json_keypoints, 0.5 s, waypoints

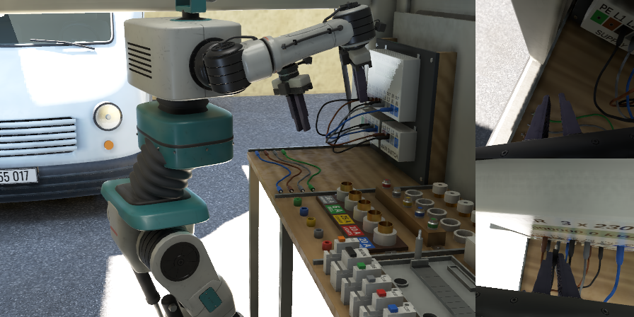R 616 0 206, 34 14 -93, -32 -91 -26, 10. L 518 163 90, 25 -13 -96, 21 -96 18, 18. Base. Camera -511 -1349 540, 44 85 -29, 88 -47 -1
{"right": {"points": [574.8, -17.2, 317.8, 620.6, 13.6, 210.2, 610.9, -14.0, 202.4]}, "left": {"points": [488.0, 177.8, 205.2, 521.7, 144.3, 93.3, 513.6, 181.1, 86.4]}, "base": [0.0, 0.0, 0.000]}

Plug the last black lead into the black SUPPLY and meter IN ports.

{"right": {"points": [580.8, -19.7, 311.8, 625.3, 6.5, 203.0, 618.8, -11.7, 197.8]}, "left": {"points": [477.3, 181.1, 199.4, 511.2, 150.1, 86.9, 501.0, 186.4, 80.4]}, "base": [0.2, 0.0, 0.000]}
